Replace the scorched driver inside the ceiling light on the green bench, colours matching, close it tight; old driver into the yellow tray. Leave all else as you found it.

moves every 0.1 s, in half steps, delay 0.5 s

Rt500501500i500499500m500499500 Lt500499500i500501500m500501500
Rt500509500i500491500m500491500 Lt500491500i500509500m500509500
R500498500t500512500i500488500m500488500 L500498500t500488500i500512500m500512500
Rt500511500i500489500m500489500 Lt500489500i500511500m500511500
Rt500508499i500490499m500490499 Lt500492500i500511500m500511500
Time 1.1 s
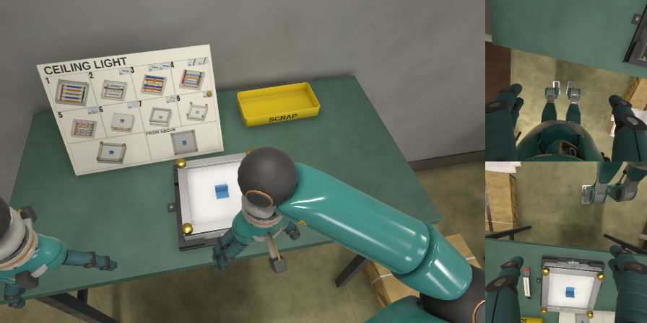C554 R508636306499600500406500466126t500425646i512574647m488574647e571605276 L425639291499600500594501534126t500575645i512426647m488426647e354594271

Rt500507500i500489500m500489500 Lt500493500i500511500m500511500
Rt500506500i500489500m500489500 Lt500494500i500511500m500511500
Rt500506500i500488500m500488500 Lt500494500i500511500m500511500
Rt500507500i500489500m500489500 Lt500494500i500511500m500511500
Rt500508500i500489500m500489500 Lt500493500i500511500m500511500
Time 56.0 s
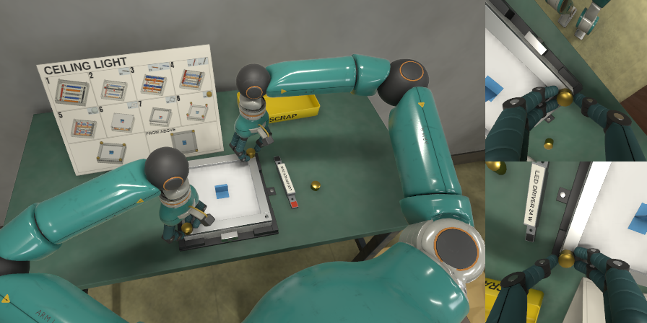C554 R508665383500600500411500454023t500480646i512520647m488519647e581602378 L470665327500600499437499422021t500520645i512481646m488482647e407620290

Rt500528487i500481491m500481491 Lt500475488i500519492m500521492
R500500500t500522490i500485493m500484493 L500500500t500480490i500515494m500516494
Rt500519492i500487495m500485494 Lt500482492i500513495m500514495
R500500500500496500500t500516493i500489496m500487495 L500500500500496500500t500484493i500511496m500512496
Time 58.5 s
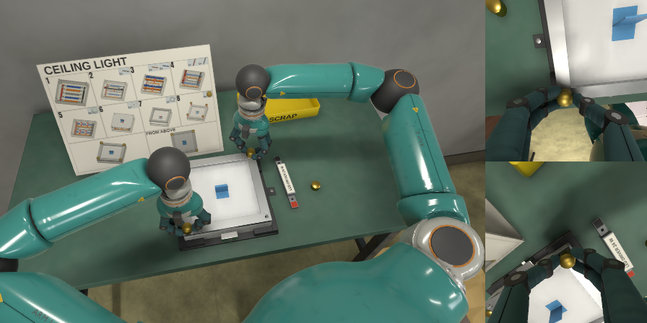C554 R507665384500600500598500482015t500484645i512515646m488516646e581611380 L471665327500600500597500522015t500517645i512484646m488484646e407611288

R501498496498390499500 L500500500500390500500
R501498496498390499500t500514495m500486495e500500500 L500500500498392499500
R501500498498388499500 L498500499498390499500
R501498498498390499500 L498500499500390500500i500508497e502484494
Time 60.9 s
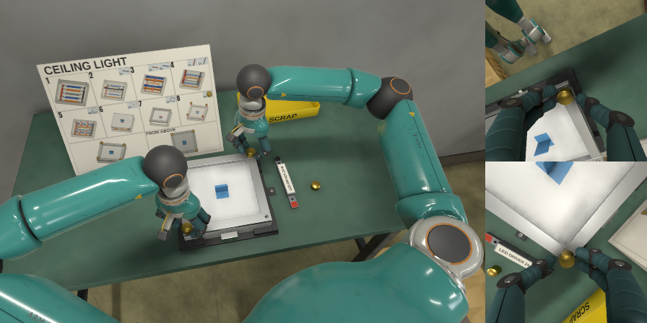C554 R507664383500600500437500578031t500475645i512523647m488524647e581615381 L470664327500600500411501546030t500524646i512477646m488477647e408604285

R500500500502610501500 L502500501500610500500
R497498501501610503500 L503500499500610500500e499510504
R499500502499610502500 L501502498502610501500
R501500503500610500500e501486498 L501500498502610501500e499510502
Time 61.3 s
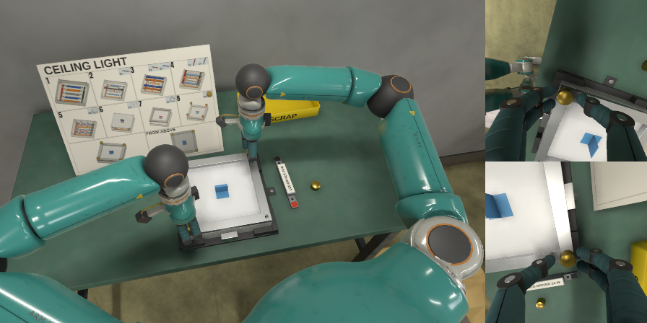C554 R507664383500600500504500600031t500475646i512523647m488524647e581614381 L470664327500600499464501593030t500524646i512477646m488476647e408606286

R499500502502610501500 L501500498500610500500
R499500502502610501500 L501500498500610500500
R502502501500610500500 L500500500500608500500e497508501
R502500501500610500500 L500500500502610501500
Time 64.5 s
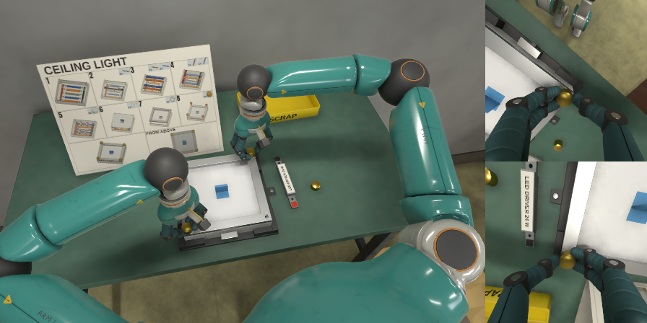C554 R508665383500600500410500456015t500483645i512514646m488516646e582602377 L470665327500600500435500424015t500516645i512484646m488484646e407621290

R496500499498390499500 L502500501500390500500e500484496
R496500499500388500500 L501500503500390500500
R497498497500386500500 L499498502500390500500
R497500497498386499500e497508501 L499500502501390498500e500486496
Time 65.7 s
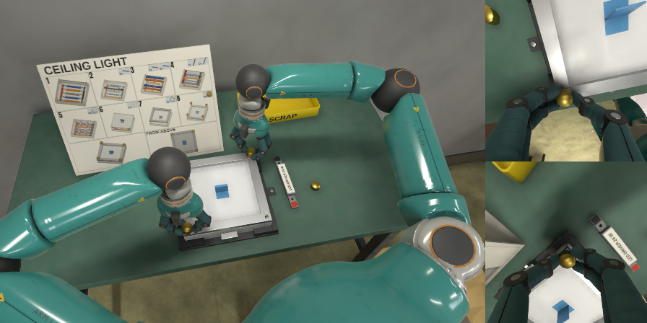C554 R507665384500600500596500471015t500483645i512515646m488516646e581610380 L471665327500600500599500511015t500516645i512484646m488484646e407612288

R501500496498388499500 L498498499500390500500
R501500496498388499500t500515494i500488495m500487495 L498498499500390500500
R501500496498390499500e502504501 L498500499501390498500
R501498498500388500500 L498500499501388498500
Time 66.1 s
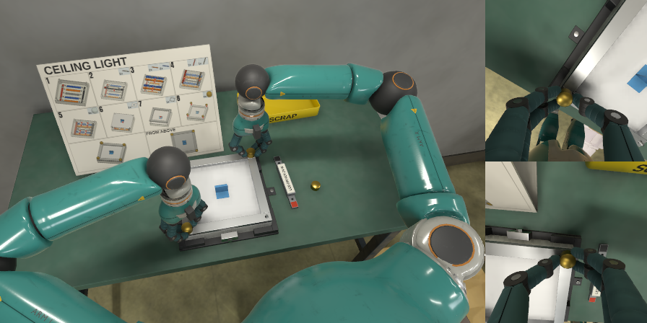C554 R507665383500600500591500542015t500484645i512515646m488516646e581611380 L471665327500600500567500574015t500516645i512484646m488484646e407610288

R501498498500390500500 L498498499498390499500e501482492
R501500498498392499500 L499498497498392499500
R500498500498390499500 L501500498500390500500
R500498500498390499500e499504502 L501500498500390500500
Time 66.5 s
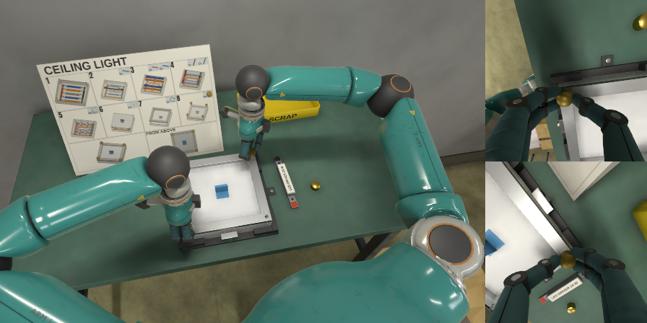C554 R507665383500600500520500598015t500484645i512515646m488516647e581614381 L470665328500600500480500598015t500516645i512484646m488484646e408607286

R500500500498396499500 L501498498500396500500
R500500500498424499500 L501500498500424500500
R498498499500456500500t500511495i500492497m500490496 L500500500500456500500t500488495i500509497m500508497
R498498499500472500500t500504499i500497499m500497499 L500498500501474498500t500496498i500503499m500503499
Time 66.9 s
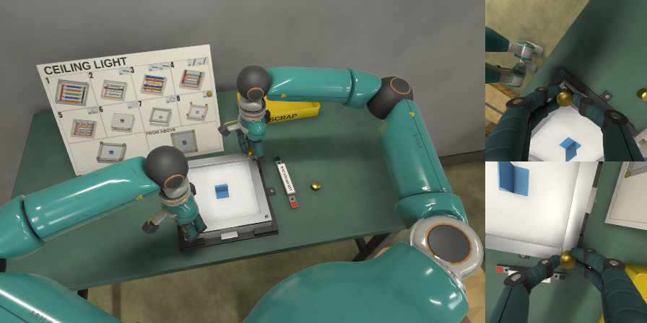C554 R508665383500600500441500581015t500484645i512514646m488516647e581616381 L470665327500600500414500551015t500516645i512484646m488484646e408604285

R498500499500482500500t500499500i500501500m500501500 L502498501501482498500t500501500i500499500m500499500
R498498499500498500500t500498500i500502500m500502500 L500498500500496500500t500502500i500498500m500498500e503492499
R498496499500512500500t500498499i500504500m500504500 L500496500500512500500t500503500i500496500m500497500
R498496499500522500500t500497500i500505500m500505500 L500496500500522500500t500503500i500495500m500496500
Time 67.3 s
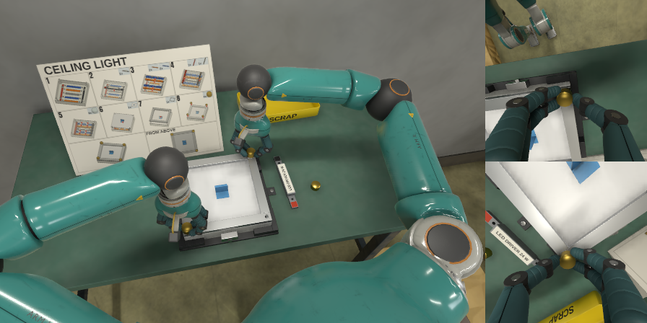C554 R508665383500600500408500539015t500483645i512514646m488516646e581617381 L470665327500600500400500499015t500516645i512484646m488484646e408603285

R500496500500532500500t500495500i500506500m500506500 L500496500500532500500t500505500i500494500m500495500
R500498500500564500500i500505500m500504500 L500498500500562500500i500496500
R500500500502596501500m500502500e502490501 L499500502500594500500m500497500
R501500498502608501500 L501502503501608503500
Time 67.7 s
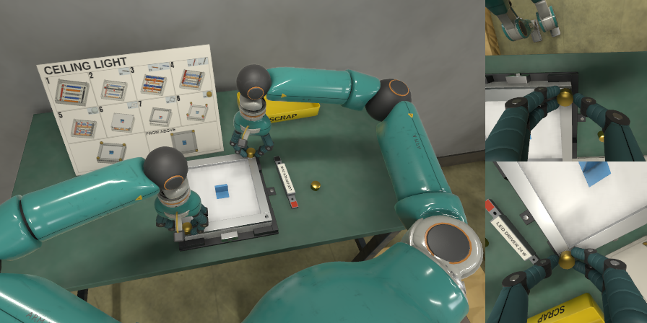C554 R508665383500600500405500531019t500480646i512516646m488518647e581617381 L470665327500600500400500491019t500519646i512483646m488482647e408602284

R501500498502610501500 L502502501501610503500
R498500499502612501500e501488498 L502500501500612500500e499512504
R497500501502612501500 L500500500500612500500
R499498502501612503500 L500500500500612500500
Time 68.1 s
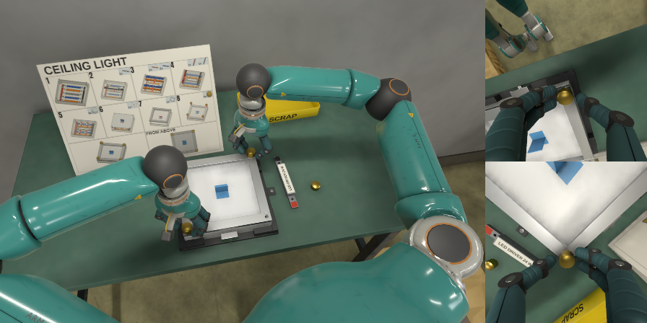C554 R507664383500600500430500572030t500476646i512522646m488524647e581616381 L470664327501600500407501538030t500524646i512477646m488477647e408604285

R498500499501612503500 L502500501500612500500e499508504
R498500499500612500500 L502500501502612501500
R499500502500612500500e497484497 L503500499502612501500
R499500502502612501500 L501500498500612500500
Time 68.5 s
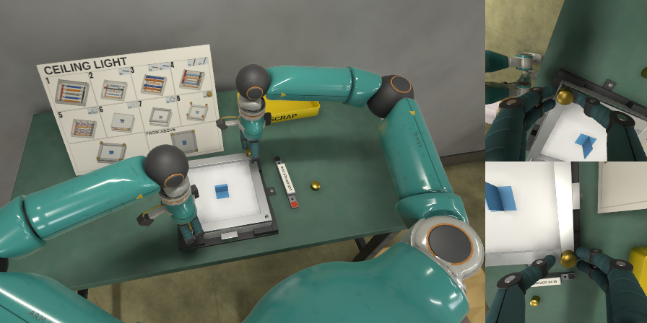C554 R507664383500600500495500600031t500475646i512523646m488524647e581614381 L470664328500600500456500590031t500524646i512477646m488477647e408606286

R499500502502612501500t500504500i500497501m500496500 L501500498500612500500t500495500i500504500m500504500
R500504500502610501500t500505500i500496501m500495500 L501504498500610500500i500505500m500505500e500510504
R501504503502604501500t500505500i500496500m500495500 L501506498502604501500t500495500m500505500
R502504501500572500500t500505500i500494500m500495500 L500504500502572501500t500495500i500505500m500505500
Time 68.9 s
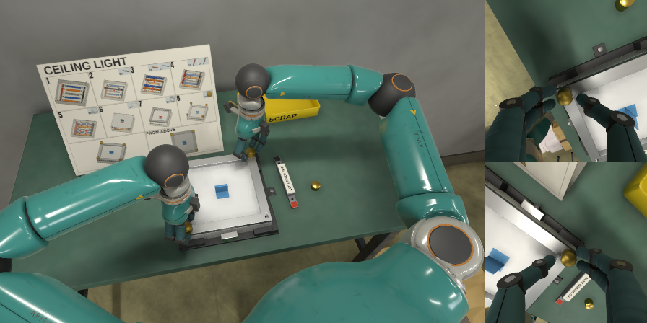C554 R507664383500600500571500570031t500475646i512523646m488524647e581613380 L471664328500600500537500593031t500524646i512477646m488477647e408608286

R500502500500538500500t500505500i500494500m500495500 L500502500500538500500t500495500i500505500m500505500
R498502499500518500500t500502500m500495500 L500502500500518500500t500500499i500505500m500505500
R500502500500510500500t500499500i500500499m500495500 L500502500500510500500t500498500i500501500m500501500
Rt500502500i500497499m500499500 Lt500492497i500504498m500505498
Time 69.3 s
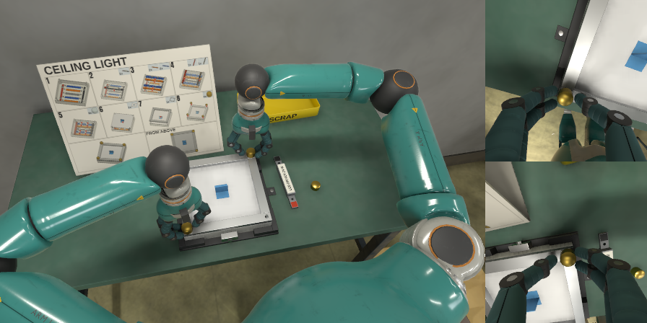C554 R507664383500600500600500495024t500479645i512520647m488520647e581610380 L471665327500600500594500535023t500520646i512480646m488480647e407611288

Rt500508497i500493497m500496498 Lt500486495i500508497m500509497
Rt500514495i500489497m500492497 Lt500482492i500512495m500512495
Rm500492497 Lt500483493m500512495
Lm500512495
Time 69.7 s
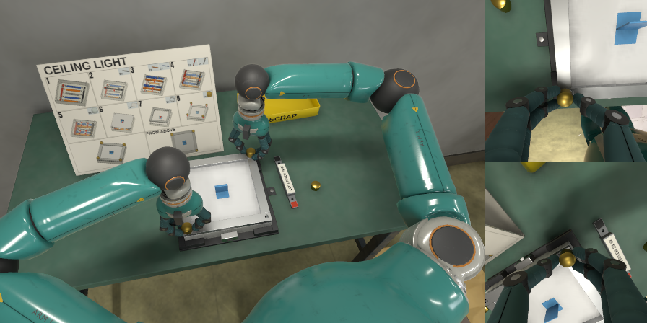C554 R507665383500600500594500466018t500481646i512518647m488515647e581610380 L471665327500600500600500506018t500519646i512484647m488483647e407613288

R500500500500496500500 L500500500500496500500
R500500500500492500500 L500500500500492500500
R500500500500488500500 L499500502500488500500
R500500500500478500500 L499500502500478500500
R500500500500444500500 L499500502500442500500
R498500499498408499500e500504500 L499500502500408500500e501484496
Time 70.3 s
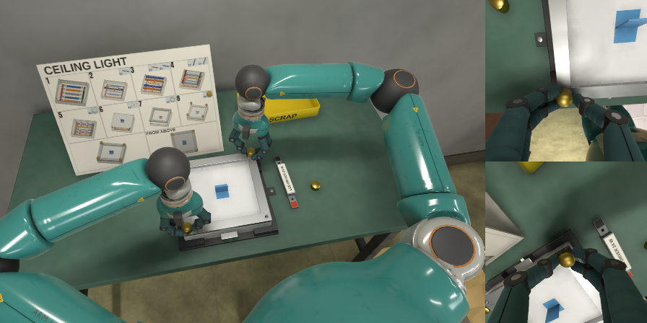C554 R507665383500600500594500466016t500483646i512517647m488514646e581610380 L471665327500600500600500506015t500516645i512484646m488485646e407613288

R498500499498392499500 L497500501500392500500
R498500499498388499500t500512495i500488496 L497498501500388500500
R500500500498388499500t500513494i500486495m500491496 L497498501498390499500
R498500499499388502500t500515494i500485495m500489496 L497500501499390497500e501484492
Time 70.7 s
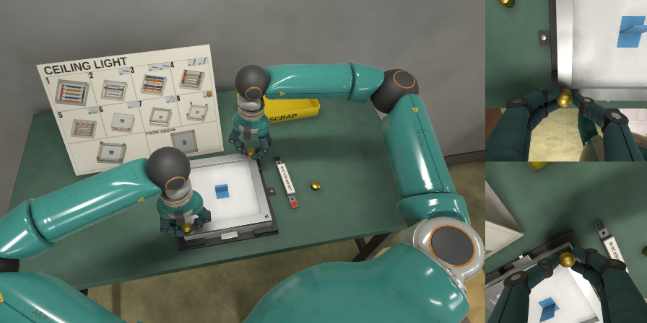C554 R507665383500600500598500482015t500483645i512517647m488514646e581611380 L471665327500600500598500522015t500516645i512485646m488484646e407612288

R498500499499390502500t500515493i500485494 L498500499500388500500
R498500499498390499500m500489495e500502500 L498498499500388500500
R498500499498388499500 L498500499500390500500
R496498499498386499500 L498498499500388500500e503486497
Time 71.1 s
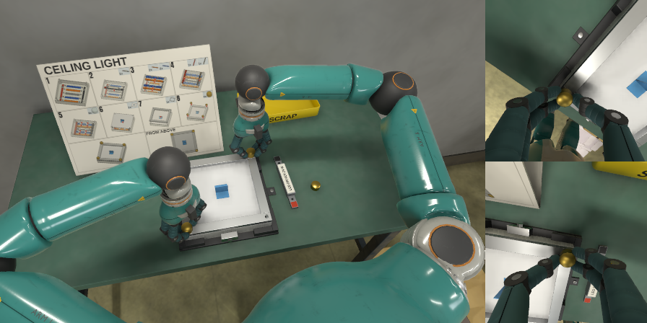C554 R507665383501600500581499558015t500484645i512517647m488514646e581613380 L471665327500600500552500585015t500516645i512484646m488484646e408610287

R496498499498388499500 L498498499498388499500
R496496499497388501500 L499496497501388498500
R496496499497388501500 L499496497500388500500e501482492
R497494497498394499500 L501496498500394500500
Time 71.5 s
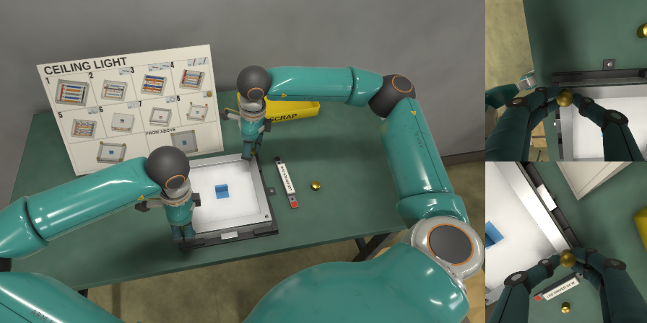C554 R508665383500600500523500597014t500484645i512517647m488514646e581614381 L470665328500600500482500598015t500516645i512484646m488484646e408607286

R497496497500422500500 L500496500500424500500
R497498497500454500500 L498498499501456498500
R500500500500474500500t500513495i500487496m500492498 L500500500498474499500
R499500502498482499500t500511496i500489496m500494498 L500500500498482499500
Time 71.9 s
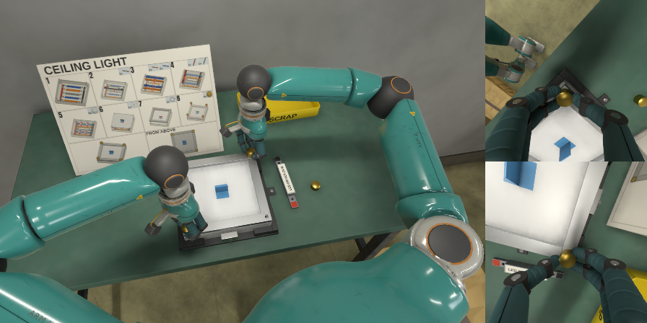C554 R508665383500600500434500575015t500484645i512517647m488514646e581616381 L470665327500600500410500543015t500516645i512484646m488484646e408603285

R501500503500490500500 L500500500500490500500
hold
R500500500500500500500
R500500500 L500500500500500500500
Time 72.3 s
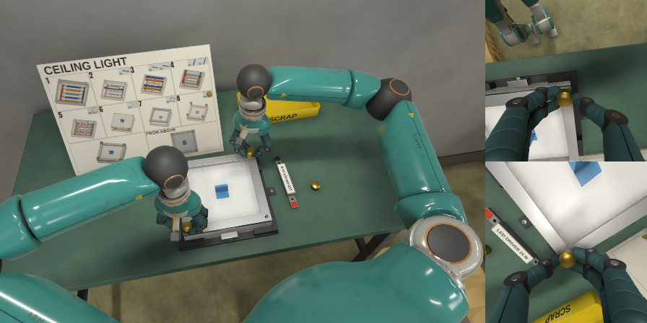C554 R507664383500600500406500534014t500484645i512517647m488513645e581617381 L470664327500600500400500494015t500516645i512484646m488484646e408602284

R500498500500504500500 L500498500t500486494i500511496m500511496
R500486500500520500500t500509497i500490497m500495499 L500488500500506500500t500487495i500509497m500510497
R504474500500538500500t500508497i500491497 L500478500500514500500t500489496m500509497
R519474501500552500500m500496498e519476496 L490474503500518500500i500508497m500508497
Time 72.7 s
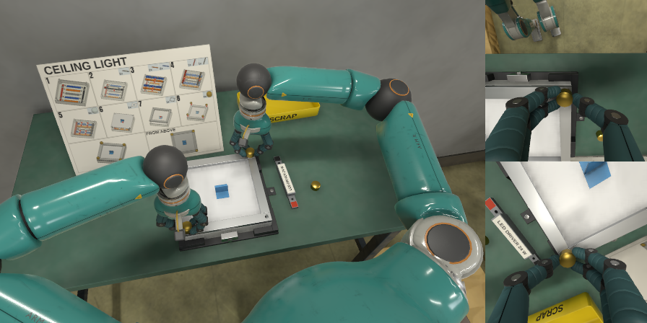C554 R508664383500600500404500527015t500483645i512517647m488514646e581617381 L470664327500600500401500488015t500516645i512484646m488484646e408602284

R539482504500560500500t500507497i500492497m500496498 L476478506500520500500t500490496
R566490506502566501500t500507498 L456488513500526500500t500491497i500507498m500507498
R589498508500572500500m500497499 L436496521500530500500
R597500509500578500500 L425502523500532500500
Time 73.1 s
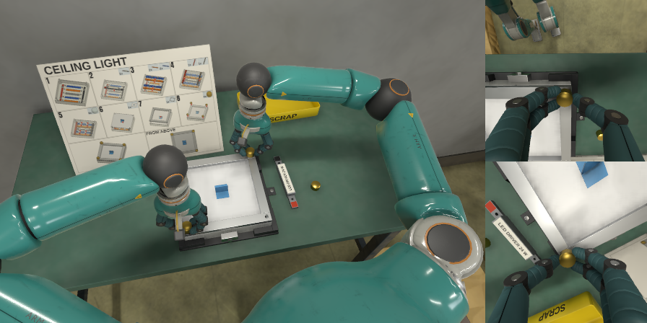C554 R508663383500600500406500534015t500483645i512517647m488514646e581617381 L470663327500600500401500489015t500516645i512484646m488484646e409602284

R595504510500580500500i500493498 L423510522501534503500
R584518508500586500500 L435534518501538503500
R566536506500590500500e568502479 L454556515500540500500e492520488
R539560504500592500500e544510487 L476568508500538500500t500492497
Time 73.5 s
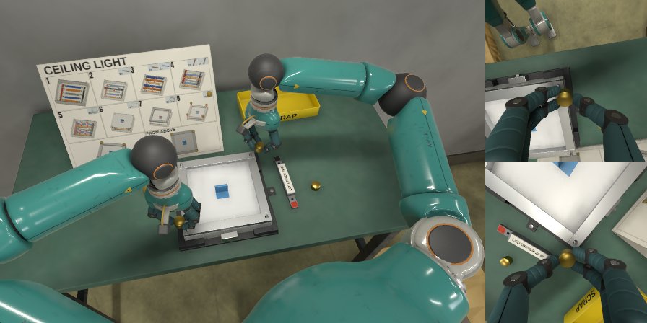C554 R516659384500600500429500570016t500483645i512517647m488514646e589613380 L465659329500600500400500505015t500517645i512484646m488484646e407602281

R516574502500590500500e519518496 L492568503501530503500
R504566500500570500500t500508497i500492497 L500552500501520503500
R502546501500548500500t500509497i500491497m500496499 L500534500500512500500
R500530500500526500500t500508497i500492497 L500522500
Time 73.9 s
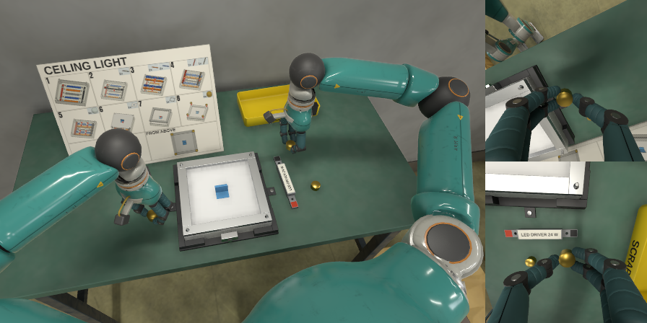C554 R536660386500600500483500599016t500482646i512517647m488514646e609613377 L449662333500600500405500531016t500517645i512484646m488484647e404606274

R498520499t500507498i500493498m500497500 L500516500
R500510500
Rm500497499
R500504500t500507497i500492497m500496498 L500504500500500500500
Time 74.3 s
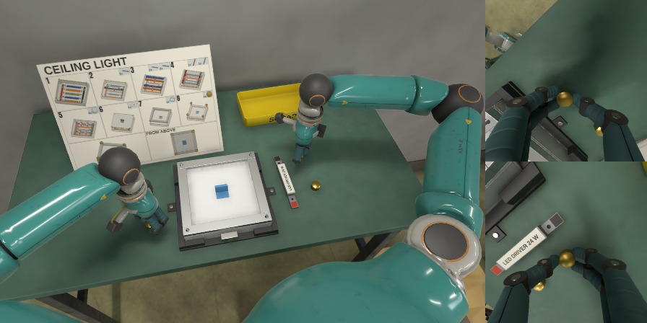C554 R542674386500600500544500590016t500483646i512517647m488514646e615616375 L446676335500600500414500552016t500517645i512484646m488484647e402611274

Rt500508497i500491497
R500500500500500500500t500509496m500495498 L500500500
hold
hold
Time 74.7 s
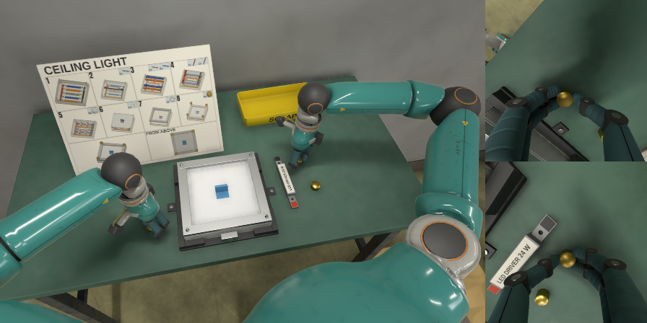C554 R542678386500600500554500584016t500483646i512517647m488514647e615617375 L446679335500600500416500554016t500517645i512484646m488484647e402612275

Rt500509497
Rt500507498i500492498m500496499 Lt500493498i500506498m500506498
Rt500503499i500497499m500498499 Lt500497499i500502499m500502499
Rt500499500i500501500m500501500 Lt500501500i500499500m500499500
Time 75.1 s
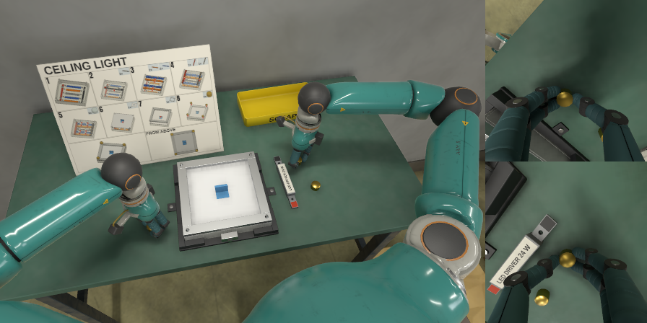C554 R542678386500600500554500584016t500483645i512517647m488514646e616618375 L446679335500600500416500554016t500517645i512484646m488484647e402612274

Rt500498500i500502500m500502500 Lt500502500i500498500m500498500
Rt500497500i500503500m500503500 Lt500503500i500497500m500497500
Rt500497500i500504500m500504500 Lt500504500i500496500m500496500
Rt500497500i500504500m500504500 Lt500504500i500496500m500496500
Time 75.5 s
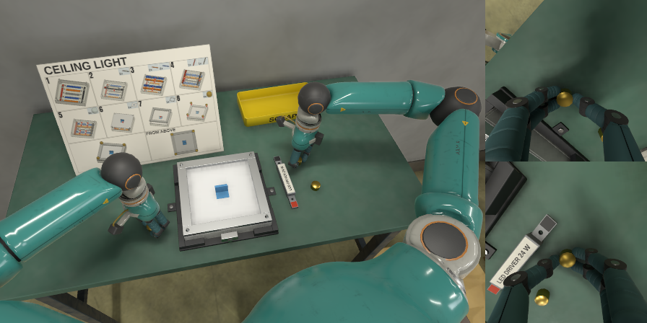C554 R542678386500600500554500584016t500483645i512517647m488514646e616618375 L446679335500600500416500554016t500517645i512484646m488484647e402612274

Lt500504500
Lt500502500
hold
Rt500499500i500502500m500503500 Lt500502500i500497500m500497500
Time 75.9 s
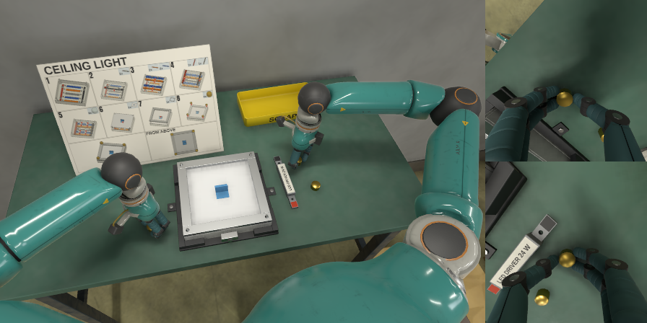C554 R542678386500600500554500584021t500480646i512519647m488516646e616618375 L446679335500600500416500554021t500519645i512481647m488481647e402612274

R500486500500510500500t500497500i500503500m500505500 L500484500500512500500
R500468500500522500500i500502500 L501462498500526500500t500502500
R502444501500538500500 L503434499500542500500
R502424501500552500500 L506414500500556500500t500497500i500502500m500503500
R511418487500560500500 L527416513498560499500t500495500i500505500m500505500
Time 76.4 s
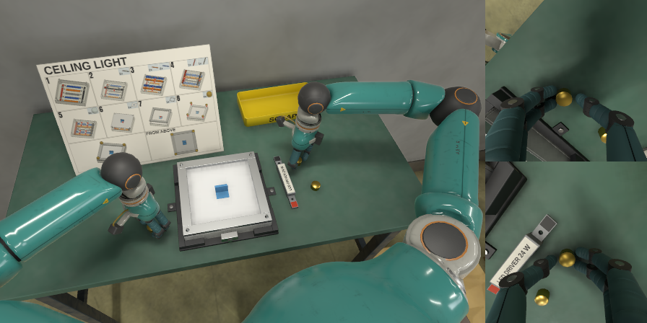C554 R542678386500600500554500584027t500477646i512522647m488520646e616618375 L446679335500600500416500554028t500523645i512478646m488478647e402612274

R523424468501566498500t500503500i500497500m500498500 L553432524496556499500t500495500m500505500
R538450450501560498500t500503499i500498499m500499500 L576462535494542498500t500495500i500505500m500505500e535480577
R548478437500550500500t500506498i500495498m500496499 L588488544494528498500t500495500i500505500m500505500e545486590
R544494440500536500500t500501500i500499500m500500501 L594502546494520498500t500499500i500502500m500501500e553492593
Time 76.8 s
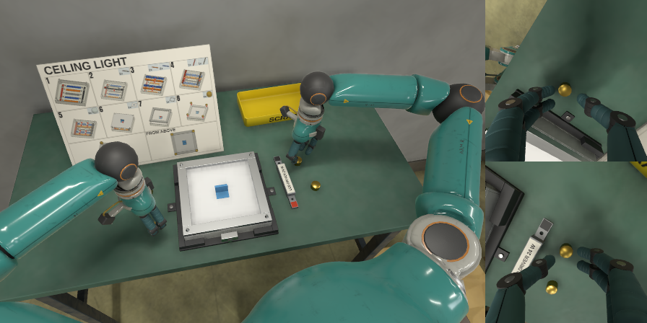C554 R542669386500600500571500571033t500475646i512525647m488524646e616615375 L447668334500600500431500572032t500525646i512476647m488476647e403610274

R532500454498524499500t500502500i500498500m500498500 L592504546494518498500t500496499i500503499m500503499e558500590
R517500477498514499500t500499501i500500501m500500501 L590504545494518498500t500499500i500502500m500502500e561502583
R505502491t500501500i500499500m500498500 L590506545495518496500t500497499
L574510537497514497500t500495498i500503499m500504499
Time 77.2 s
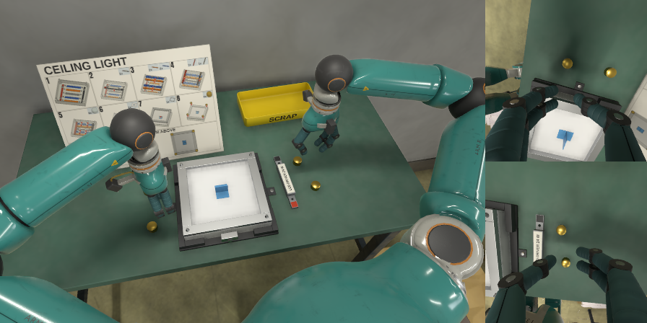C554 R549655376500600501596500528028t500478645i512522646m488523646e623607369 L462656342501600496463504593019t500518645i512482647m488482647e410604289

R500500500t500502500i500498500m500498500 L552514526496510499500t500500501i500501500m500501500
Rt500500501i500499500 L527512513498506499500t500502501
L509506504
Rt500499500 Lt500501500
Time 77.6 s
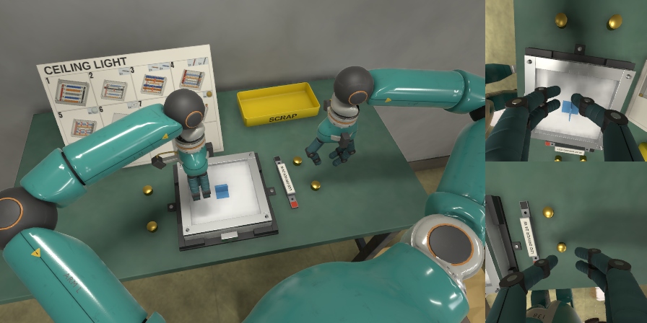C554 R554655370500600500599500516026t500479645i512521646m488522647e627606366 L482657351501600491477509597014t500516645i512484646m488484646e424605308

hold
hold
L500508500
L500518500501500498500
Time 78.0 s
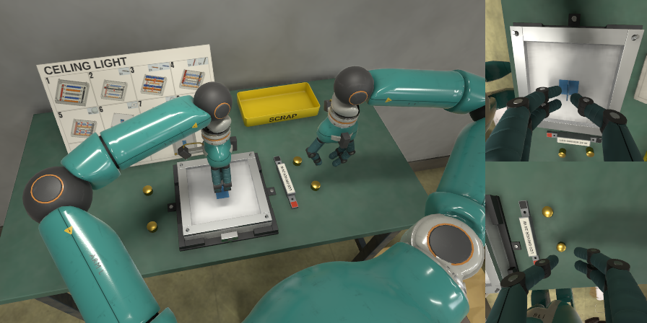C554 R554655370500600500599500517023t500479646i512520646m488520647e627606366 L489659355501599489482511598013t500515645i512485646m488486646e430606314

L500524500
L500524500
L500524500
L500522500
L500514500
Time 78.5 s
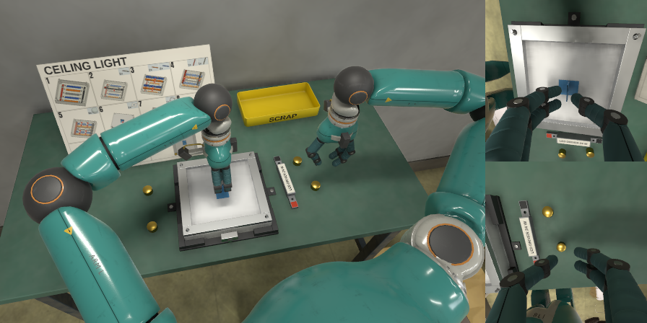C554 R554655370500600500599500517024t500479645i512520646m488520647e627606366 L489661355502599489482511598013t500516645i512485646m488486646e430606314

L500506500
L500500500502500501500
L500500500t500498500i500502500m500502500
Lt500495500i500504500m500505500
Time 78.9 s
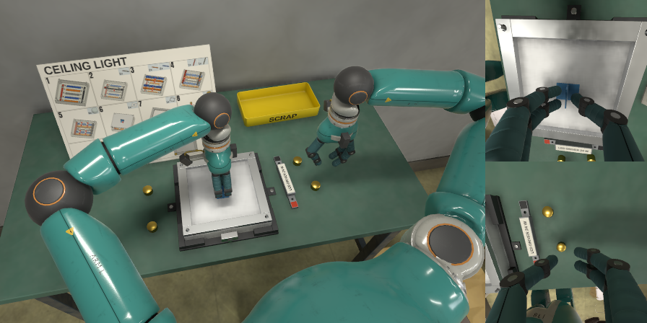C554 R554655370500600500599500517024t500479645i512520646m488520647e627606366 L489666355502599490482511598013t500516645i512485646m488486646e429609314

Li500504500
Lt500495500i500504500m500505500
Lt500495500i500505500m500505500
Lt500495500m500505500
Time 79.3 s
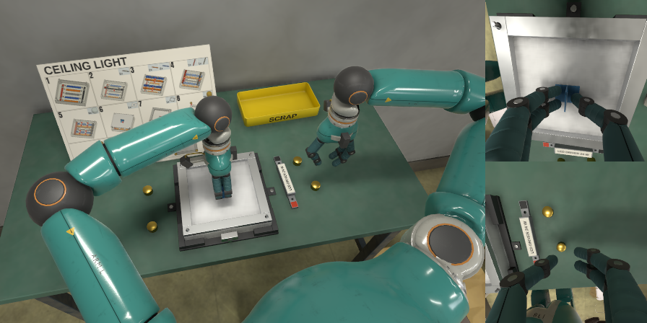C554 R554655370500600500599500517024t500479645i512520646m488520647e627606366 L489667355502600490482510598013t500516645i512485646m488486646e429610314

Lt500495500i500505500m500505500
Lt500498499i500501499m500502499
Lt500488494i500508496m500510495
Lt500479488i500515492m500517491
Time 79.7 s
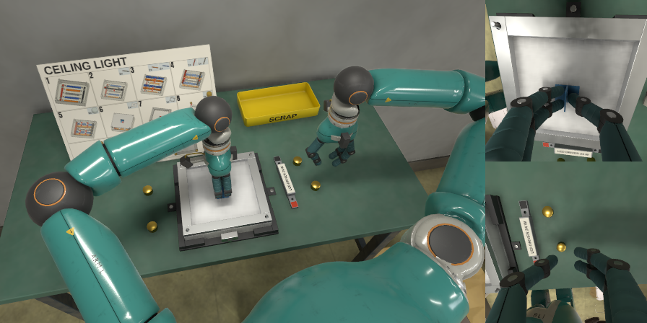C554 R554655370500600500599500517024t500479645i512520646m488520647e627606366 L489667355502600490482510598003t500510645i512489646m488491647e429610314

Lt500475484i500519490m500520489
L500498500t500476485
L500490500m500520490
L500482500t500477486
L500476500m500520489
